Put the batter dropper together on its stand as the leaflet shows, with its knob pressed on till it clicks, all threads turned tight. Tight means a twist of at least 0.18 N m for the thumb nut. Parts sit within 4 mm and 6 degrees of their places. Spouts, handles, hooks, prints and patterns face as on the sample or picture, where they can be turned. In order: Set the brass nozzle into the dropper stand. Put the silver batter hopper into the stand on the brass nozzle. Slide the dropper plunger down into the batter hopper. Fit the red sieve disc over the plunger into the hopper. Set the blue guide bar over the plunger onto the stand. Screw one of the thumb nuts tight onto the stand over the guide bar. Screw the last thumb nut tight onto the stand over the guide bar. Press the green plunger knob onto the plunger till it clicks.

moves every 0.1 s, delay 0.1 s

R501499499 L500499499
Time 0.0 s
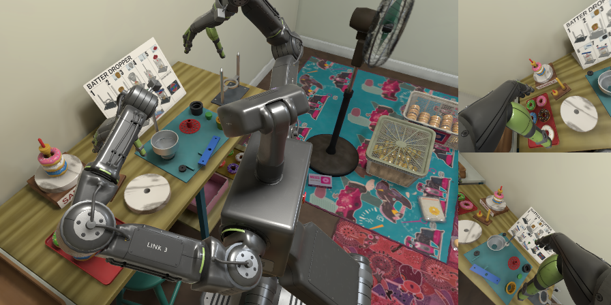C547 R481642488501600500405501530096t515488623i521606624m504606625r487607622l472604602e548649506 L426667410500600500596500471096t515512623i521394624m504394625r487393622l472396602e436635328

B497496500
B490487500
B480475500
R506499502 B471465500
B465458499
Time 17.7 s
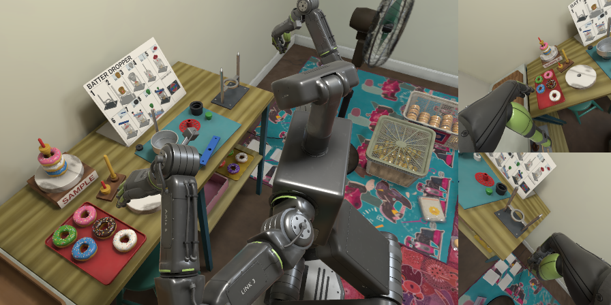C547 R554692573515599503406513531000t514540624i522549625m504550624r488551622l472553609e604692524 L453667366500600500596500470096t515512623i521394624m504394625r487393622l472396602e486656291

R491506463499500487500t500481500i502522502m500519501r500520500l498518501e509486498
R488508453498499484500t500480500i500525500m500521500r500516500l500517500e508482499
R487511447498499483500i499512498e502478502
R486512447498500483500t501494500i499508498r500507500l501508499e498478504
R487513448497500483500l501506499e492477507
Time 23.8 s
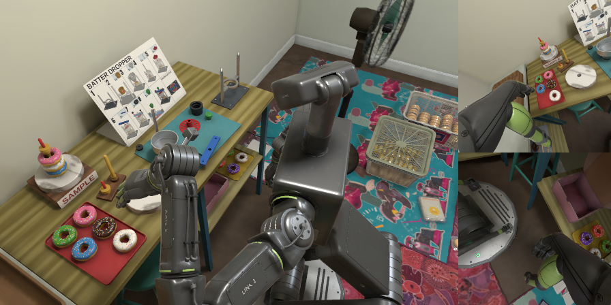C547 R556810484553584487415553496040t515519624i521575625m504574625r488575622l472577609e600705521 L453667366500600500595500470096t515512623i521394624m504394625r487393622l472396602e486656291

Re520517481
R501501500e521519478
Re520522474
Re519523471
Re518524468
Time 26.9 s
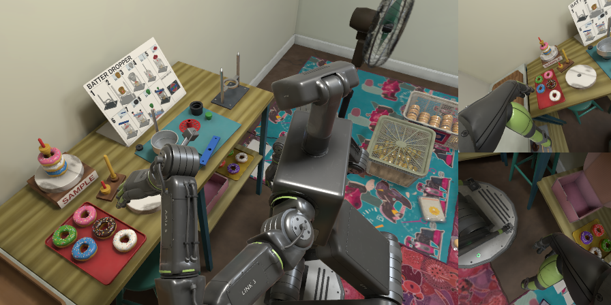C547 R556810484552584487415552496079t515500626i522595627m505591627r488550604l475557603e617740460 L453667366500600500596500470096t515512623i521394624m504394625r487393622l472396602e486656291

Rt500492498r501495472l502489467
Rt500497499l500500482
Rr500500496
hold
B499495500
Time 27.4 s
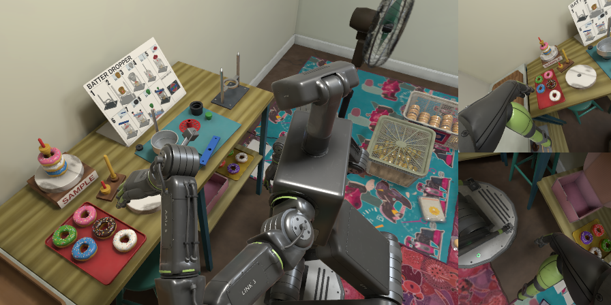C547 R556810484552584487415552496096t515488623i524606624m507606625r490540566l479539561e617740460 L453667366500600500596500470096t515512623i521394624m504394625r487393622l472396602e486656291

Rl500500499 B496488500
R501501501500500500500 B493479500
B491471500
B489464500
B487457500
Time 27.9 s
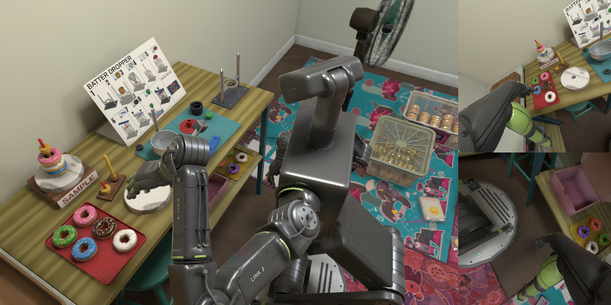C547 R562810493553584487415553496096t515488623i524606624m507606625r490540566l478539560e622740467 L459667374500600501596500470096t515512623i521394624m504394625r487393622l472396602e491656298

B485451500
B483446500
B481441500
B480437500
B480434500
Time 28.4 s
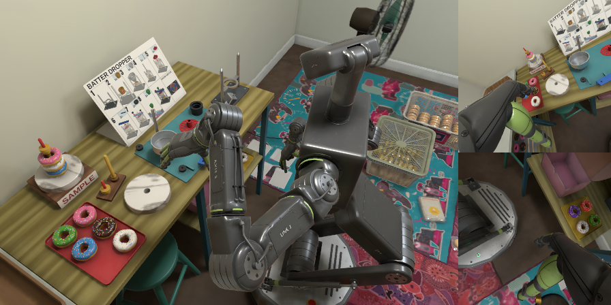C547 R579810517553584487415553496096t515488623i524606624m507606625r490540566l478539560e638740490 L475667398500600500596500470096t515512623i521394624m504394625r487393622l472396602e507656321

B480433500
B479432500
B479432500
B479433500
B480435500
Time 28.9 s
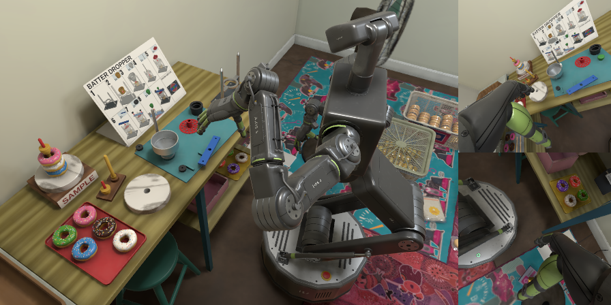C547 R600810548553584487415553496096t515488623i524606624m507606625r490540566l478539560e659740521 L497667430500600500596500470096t515512623i521394624m504394625r487393622l472396602e529656352

B481439500
B482443500
B484448500
B486453500
B488460500
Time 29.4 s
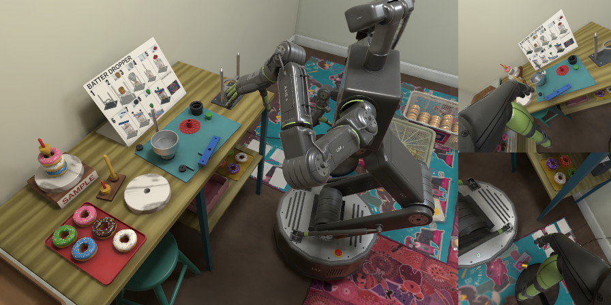C547 R619810575552584487415552496096t515488623i524606624m507606625r490540566l478539560e678740549 L516667457500600500596500470096t515512623i521394624m504394625r487393622l472396602e548656380

B489467500
B492474501
B494481501
B497490500
hold
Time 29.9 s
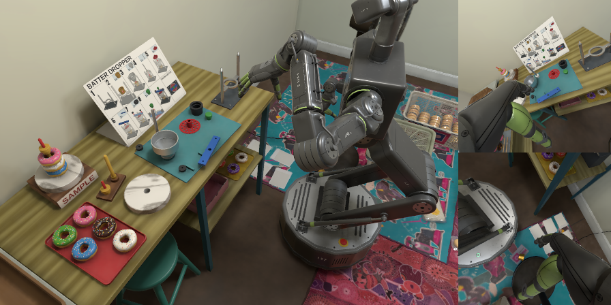C547 R627810588552584487415552496096t515488623i524606624m507606625r490540566l478539560e689740563 L525667469500600500596500470096t515512623i521394624m504394625r487393622l472396602e557655394

hold
hold
hold
hold
hold
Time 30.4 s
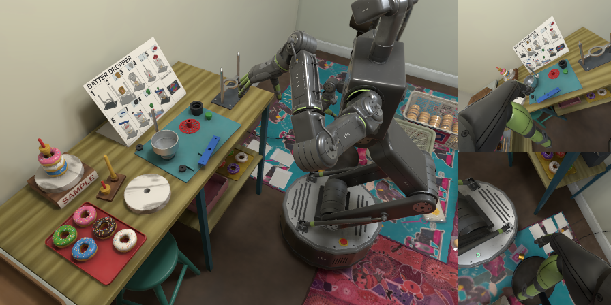C547 R627810588553584487415553496096t515488623i524606624m507606625r490540566l478539560e689740564 L524667469500600500596500470096t515512623i521394624m504394625r487393622l472396602e558655395

hold
hold
L502501501
R501501501
L502500501
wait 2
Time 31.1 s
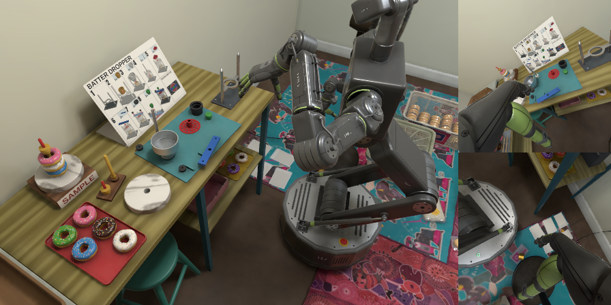C547 R627810588553584487415553496096t515488623i524606624m507606625r490540566l478539560e689740564 L524667469500600500596500470096t515512623i521394624m504394625r487393622l472396602e558655395

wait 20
R501503500 L502502501
R501507500e494510502 L502506501e498509500
R501511500e494515502 L502510501e498514500
R501515500e495519502 L502514501e498518500
R501518501e495522502 L502516501e498521500
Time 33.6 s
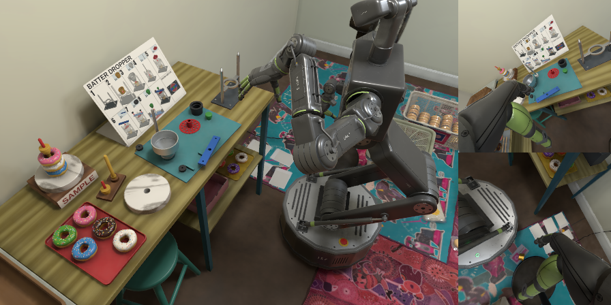C547 R627813588553584487415553496096t515488623i524606624m507606625r490540566l478539560e689742564 L524670469500600500596500470096t515512623i521394624m504394625r487393622l472396602e558657395

R501523501e494525502 L502521501e498524500
R501526501e494526502 L502524502e499526499
R501527500e494526501 L502526502e499527499
R501525500e494526501 L502525501e499527499
R501523500e495525502 L502522501e499526500
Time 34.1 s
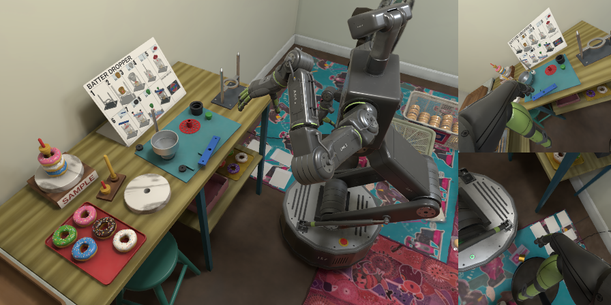C547 R627825588553584487415553496096t515488623i524606624m507606625r490540566l478539560e689753564 L524683469500600500596500470096t515512623i521394624m504394625r487393622l472396602e558668395

R501523501e495525502 L502522501e499525500
R501523501e495525502 L502522501e499525500
R500522500e495525501 L502520501e498525500
R500522500e495525501 L502520501e498525500
R501523500e495525502 L502522501e499525500
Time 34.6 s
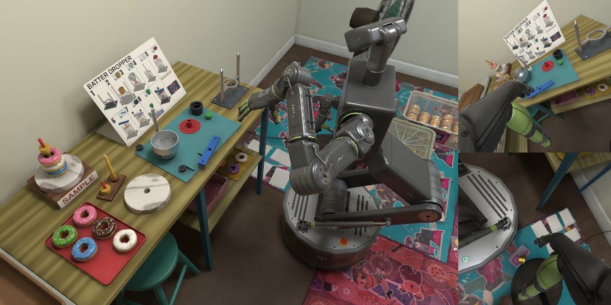C547 R627837588553584487415553496096t515488623i524606624m507606625r490540566l478539560e689765564 L524694469500600500596500470096t515512623i521394624m504394625r487393622l472396602e558680395

R501522501e496525502 L502521501e499525500
R501522501e496525502 L502521501e499525500
R501523501e495525501 L502522501e499525500
R501523500e495524501 L502522501e499525500
R500522500e496523501 L502520501e498524500
